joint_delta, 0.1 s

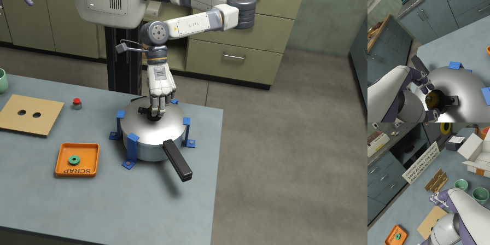R joints 108 57 -66 131 -104 99 -26, 482 -176 1155, 57 59 -58, 49 -80 -33, 96, tips 15 -12 123, 21 106 124, 4 106 125, -13 107 122, -28 104 102. L joints 107 56 -102 110 64 -82 82, 578 279 958, 0 -1 -100, -90 -43 0, 36, tips 15 -21 124, 24 -72 125, 6 -72 126, -9 -40 66, -21 -39 60. Torso joints 595. Camera 1412 413 1777, -69 -3 -72, -14 99 9

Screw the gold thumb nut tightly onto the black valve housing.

R497502499503497497501500 L484407505434523318766501t500500500i500500500m500499500r500500500l500501500 T503
